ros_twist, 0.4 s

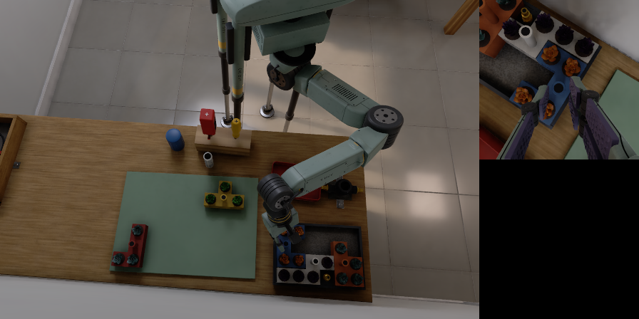R 743 -181 102, 40 9 -91, 22 -98 0, 28. Base. Camera 805 -344 1085, -33 10 -94, 28 96 1

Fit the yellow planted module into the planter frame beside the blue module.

twist: {linear: {x: -0.179, y: -0.094, z: 0.110}, angular: {x: 0.00, y: 0.00, z: -0.47}}
gripper: {position: 0.031}
cmd_vel: {linear: {x: 0.000, y: 0.000}, angular: {z: 0.000}}
